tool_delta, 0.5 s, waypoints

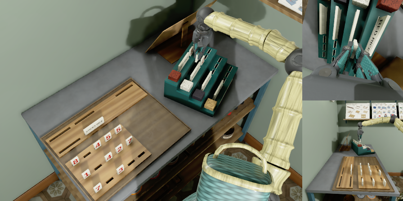R 240 1136 1162, -1 100 0, -86 -1 51, 8. Base. Camera 1337, 0 80 60, 100 0 0

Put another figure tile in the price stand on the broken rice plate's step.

R406493517500498496492 B500500500
